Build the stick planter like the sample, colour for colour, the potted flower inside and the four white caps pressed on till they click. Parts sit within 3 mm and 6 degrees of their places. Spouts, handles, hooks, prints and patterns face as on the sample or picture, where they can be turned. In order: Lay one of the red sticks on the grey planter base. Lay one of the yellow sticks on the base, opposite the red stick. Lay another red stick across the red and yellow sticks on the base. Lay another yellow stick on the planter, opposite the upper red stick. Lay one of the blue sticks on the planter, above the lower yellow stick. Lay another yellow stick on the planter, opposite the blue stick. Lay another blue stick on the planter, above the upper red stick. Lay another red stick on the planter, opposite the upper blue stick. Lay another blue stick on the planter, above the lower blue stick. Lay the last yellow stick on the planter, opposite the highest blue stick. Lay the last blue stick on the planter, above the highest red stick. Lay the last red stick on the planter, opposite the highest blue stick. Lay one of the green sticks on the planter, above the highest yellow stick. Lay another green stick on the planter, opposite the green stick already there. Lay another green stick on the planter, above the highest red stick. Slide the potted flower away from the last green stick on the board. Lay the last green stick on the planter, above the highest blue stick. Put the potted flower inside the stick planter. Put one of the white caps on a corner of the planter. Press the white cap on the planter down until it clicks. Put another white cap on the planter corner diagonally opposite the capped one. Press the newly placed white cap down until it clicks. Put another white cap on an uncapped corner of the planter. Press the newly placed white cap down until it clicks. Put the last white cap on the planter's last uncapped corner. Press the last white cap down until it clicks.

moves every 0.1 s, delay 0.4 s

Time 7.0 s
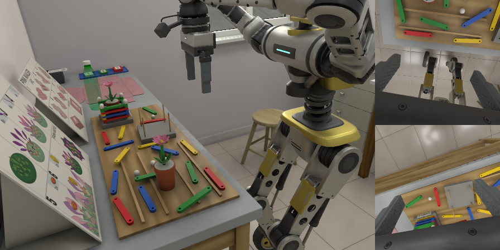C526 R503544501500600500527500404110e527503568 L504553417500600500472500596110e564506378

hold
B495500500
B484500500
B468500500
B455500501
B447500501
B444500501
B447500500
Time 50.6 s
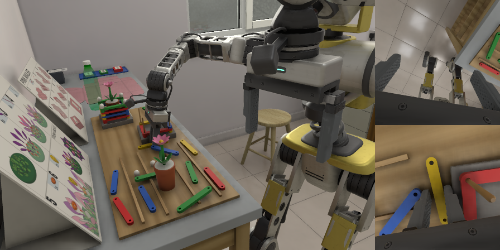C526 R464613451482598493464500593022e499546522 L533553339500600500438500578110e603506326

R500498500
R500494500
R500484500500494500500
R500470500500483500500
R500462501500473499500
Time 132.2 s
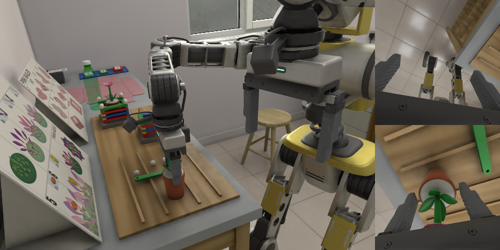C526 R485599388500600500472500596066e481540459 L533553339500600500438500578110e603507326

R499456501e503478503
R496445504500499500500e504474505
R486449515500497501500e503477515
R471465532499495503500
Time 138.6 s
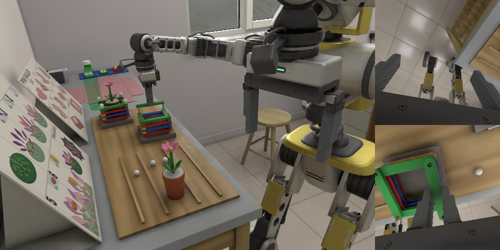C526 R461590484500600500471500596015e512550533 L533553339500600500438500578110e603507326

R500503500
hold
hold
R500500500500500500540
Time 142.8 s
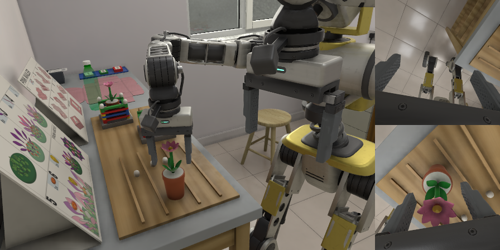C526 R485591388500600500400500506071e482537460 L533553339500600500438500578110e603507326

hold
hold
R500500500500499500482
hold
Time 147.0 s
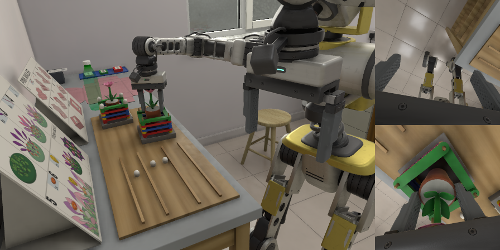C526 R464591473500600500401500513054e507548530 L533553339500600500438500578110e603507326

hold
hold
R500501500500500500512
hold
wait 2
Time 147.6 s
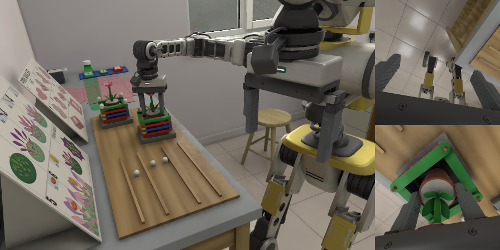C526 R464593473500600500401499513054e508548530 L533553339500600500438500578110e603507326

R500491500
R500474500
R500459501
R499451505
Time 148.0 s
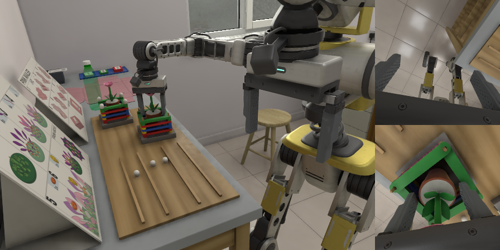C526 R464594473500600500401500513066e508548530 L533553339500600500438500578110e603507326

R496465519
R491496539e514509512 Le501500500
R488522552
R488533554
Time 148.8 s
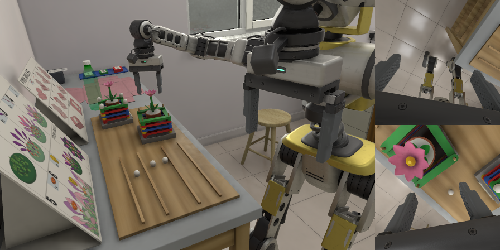C526 R461581491500600500401500513066e512550533 L533553339500600500438500578110e603507326

R498528506e504502502
R500513502e502501501
Re501503500
hold
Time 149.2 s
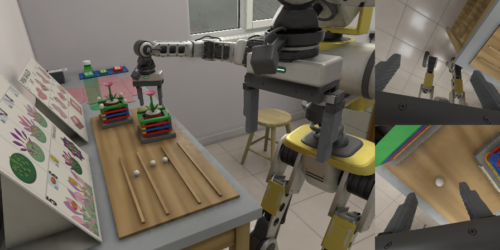C526 R458600507500600500401500513066e521554539 L533553339500600500438500578110e603507326

hold
hold
R500499500500500500460
R500499500500500500460
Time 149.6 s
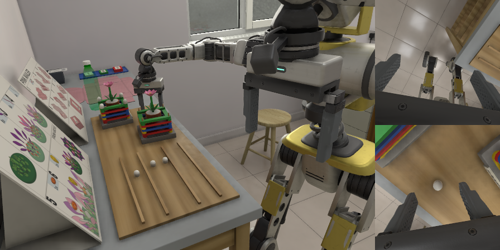C526 R458605508500600500401500513066e523555539 L533553339500600500438500578110e603507326

R500500500500500500475
hold
R500506500
R499516500
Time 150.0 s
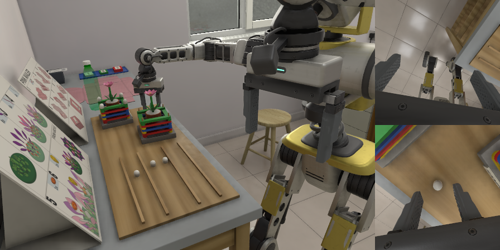C526 R458605508500600500401500513033e523555539 L533553339500600500438500578110e603507326

R499520500
R500516500
R500510500
hold
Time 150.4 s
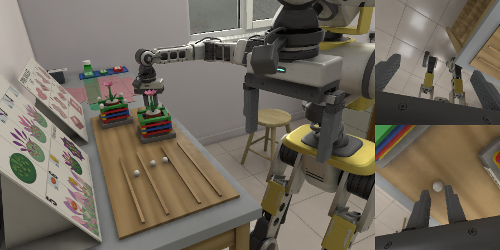C526 R458607508500600500401500513023e523555539 L533553339500600500438500578110e603507326

hold
hold
R501500500500500500477
hold
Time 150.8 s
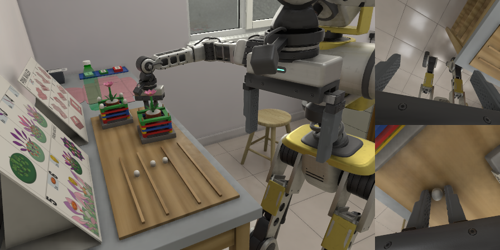C526 R457613508500600500401500513023e522555539 L533553339500600500438500578110e603507326

R500500500
hold
R500498500
R500494500
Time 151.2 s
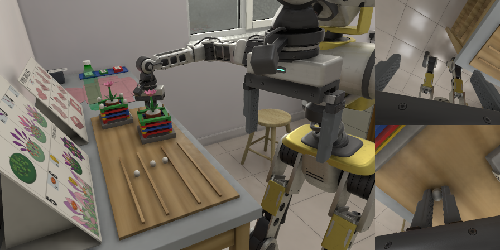C526 R458613508500600500401500513015e523555539 L533553339500600500438500578110e603507326

R502484497
R504469493
R510461486
R517461477
R522464471e496502498
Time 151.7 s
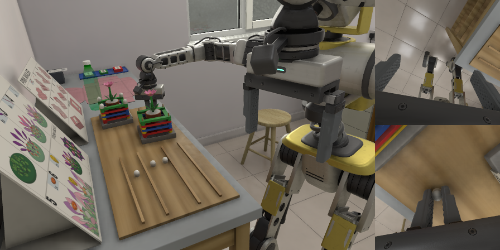C526 R458611508500600500401500513015e523555539 L533553339500600500438500578110e603507326

R524467468e491501495
R522472470e489499494
R517479476
R511487485
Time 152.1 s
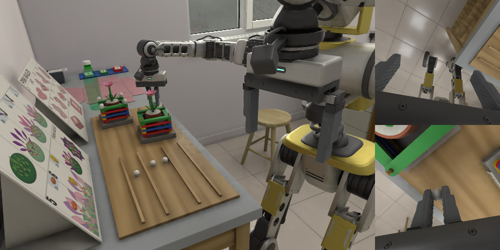C526 R463595500499600500401499513015e523554539 L533553339500600500438500578110e603507326

hold
hold
hold
hold
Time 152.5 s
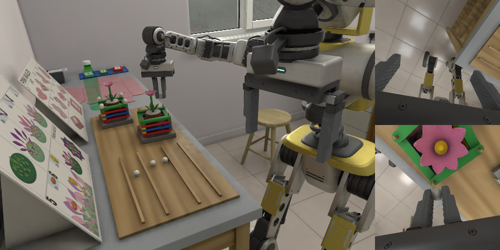C526 R471584488499600500401499513015e519554537 L533553339500600500438500578110e603507326

R500510500
R500519500500501500500
R500518500
R500511500
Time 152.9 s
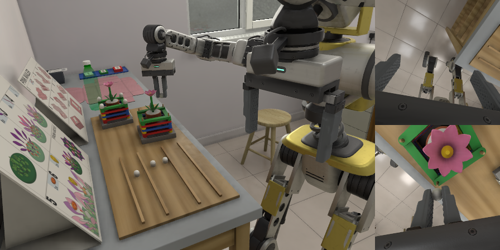C526 R472584487500600500401500513015e518554537 L533553339500600500438500578110e603507326

R500508500
R500508500
R500511500
R500513500
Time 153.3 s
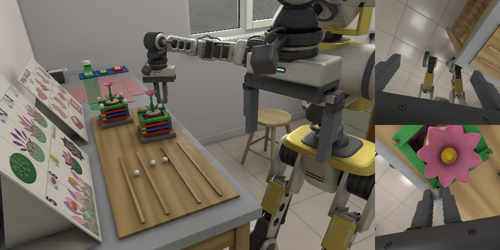C526 R472590487500600500401500514015e520554538 L533553339500600500438500578110e603507326

R500517500
R500521500
R500522500
hold
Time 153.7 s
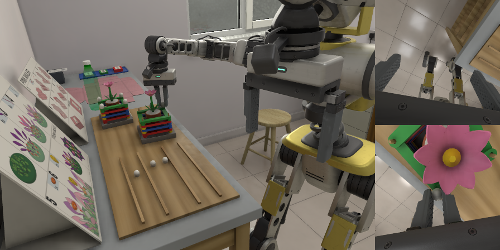C526 R472592487499600500401499514015e520554538 L533553339500600500438500578110e603507326

hold
hold
R500508500
R500501500
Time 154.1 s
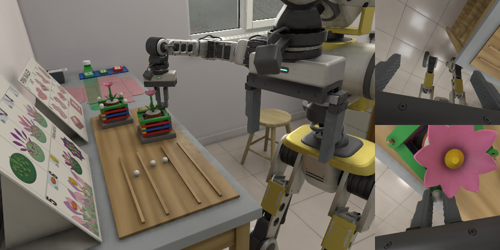C526 R472594487498600500401498514015e521554538 L534553339500600500438500578110e603507326

R500499500
hold
hold
hold
R500499500
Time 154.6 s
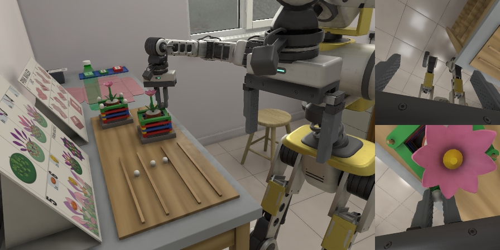C526 R472593487500600500401500514015e521554538 L533553339500600500438500578110e603507326

R500498500
hold
hold
hold
R500497500
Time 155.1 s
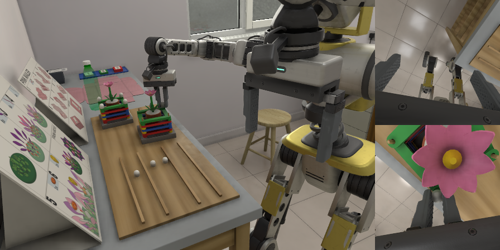C526 R472593487500600500401500514015e521554538 L533553339500600500438500578110e603507326

R500494500
R500492500
R500491500
R500494500
R500498500
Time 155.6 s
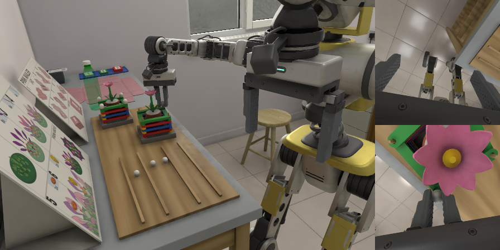C526 R472592487500600500401500513015e520554538 L533553339500600500438500578110e603507326

hold
hold
R500502500
R500505500
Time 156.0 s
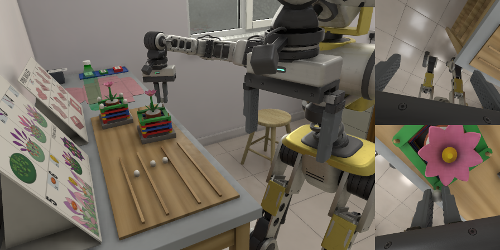C526 R472589487500600500401500513015e520553538 L533553339500600500438500578110e603507326

R500508500
R500509500e501503500
R500509500e501503500
R500508500e502502501
Re502502501
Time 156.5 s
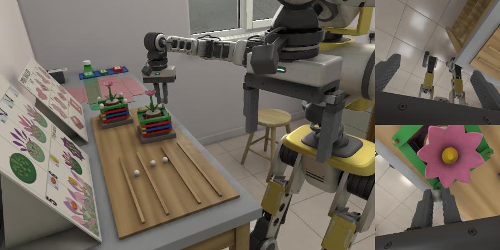C526 R472590487500600500401500514015e520553538 L533553339500600500438500578110e603507326

hold
hold
hold
R500502500500500500510
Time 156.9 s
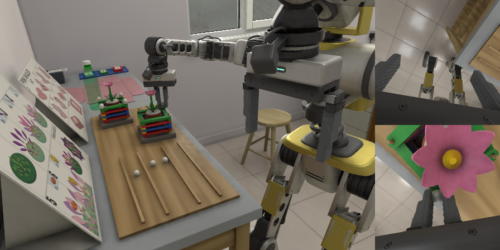C526 R472593487500600500401500514015e521554538 L533553339500600500438500578110e603507326

R500502500500500500508
hold
hold
R500499500
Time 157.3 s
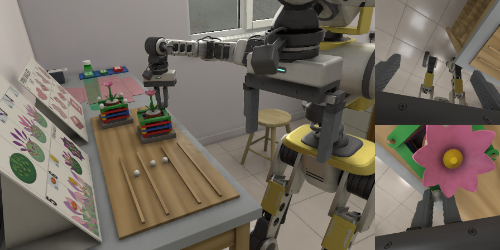C526 R472593487500600500401500514015e521555538 L533553339500600500438500578110e603507326

R500489500
R500479500
R500484500
hold
R500500500
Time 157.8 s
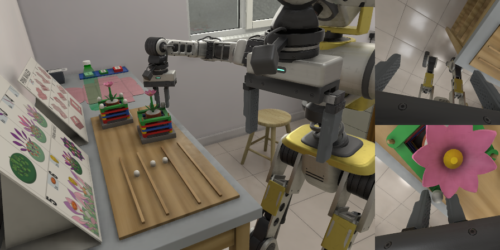C526 R472593487500600500401500514023e521555538 L533553339500600500438500578110e603507326

hold
R500500500500500500477
hold
R500500500
hold
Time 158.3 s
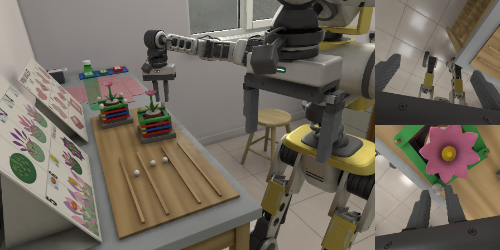C526 R472588487500600500401500514023e519554538 L533553339500600500438500578110e603507326

hold
R500501500
R500504500
R500509500
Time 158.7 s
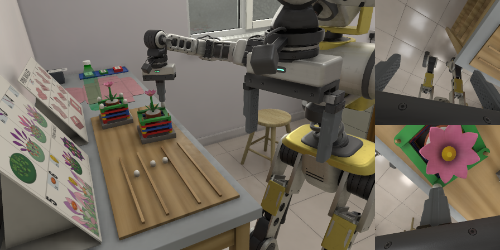C526 R472588487500600500401500514000e519554538 L533553339500600500438500578110e603507326

R500514500
R500520500
R500525501
R500525501
R500523501
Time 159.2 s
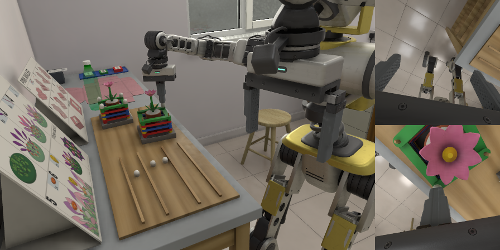C526 R472588487499600500401499514000e520554538 L533553339500600500438500578110e603507326

R500511501
R500500501
R500497501
R500497500
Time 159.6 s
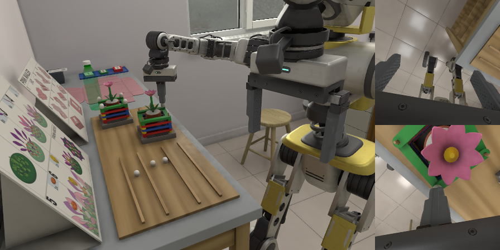C526 R472589487497600499401497514000e520554538 L534553339500600500438500578110e603507326

hold
hold
R500500500500500500523
hold
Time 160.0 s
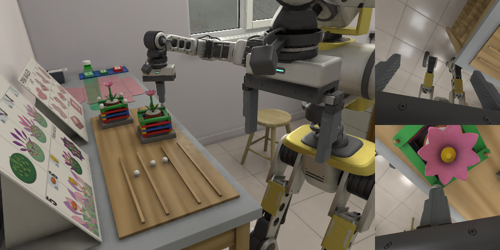C526 R472588487500600500401500514000e520554538 L533553339500600500438500578110e603507326

hold
hold
R500502500
R500509500
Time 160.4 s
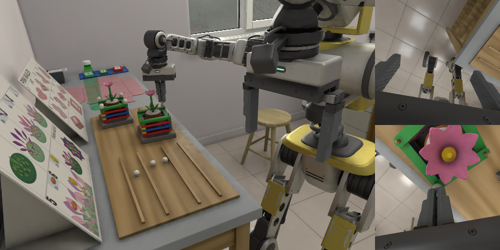C526 R472588487500600500401500513019e520553538 L533553339500600500438500578110e603507326

R500516500
R500513500
hold
hold
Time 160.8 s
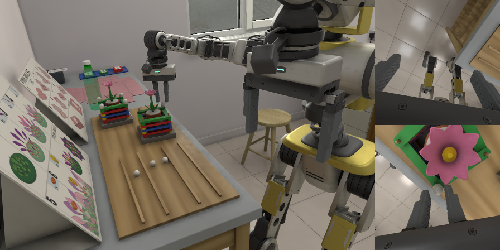C526 R472589487500600500401500514023e520553538 L533553339500600500438500578110e603507326

hold
R500500500500500500477
hold
R500500500
hold
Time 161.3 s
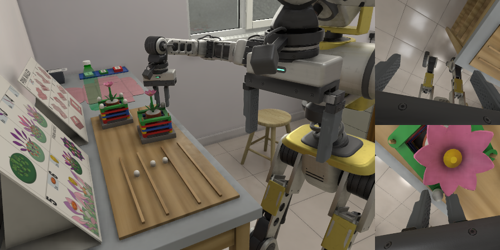C526 R472593487500600500401500514023e521553538 L533553339500600500438500578110e603507326

hold
R500499500
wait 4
R500498500
hold
hold
R500498500500500500510
R500498500500500500508
hold
hold
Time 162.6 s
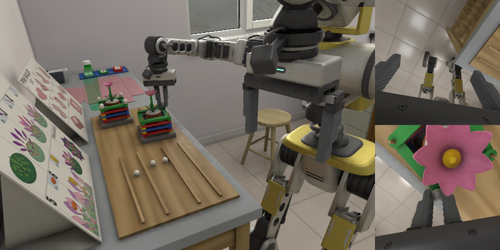C526 R472593487500600500401500514015e521553538 L533553339500600500438500578110e603507326

hold
hold
R500491500e497503498
R500474499500501500500e492502495
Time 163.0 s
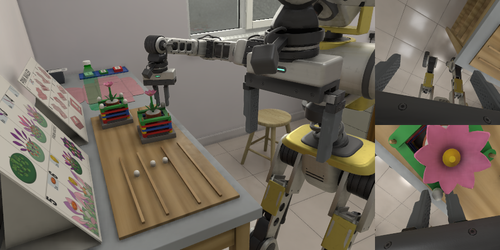C526 R472592487500600500401500514023e521553538 L533553339500600500438500578110e603507326

R500467498500502500500
R500473497500503500500
R500481497
R500483496500502500500
R500483496500503500500
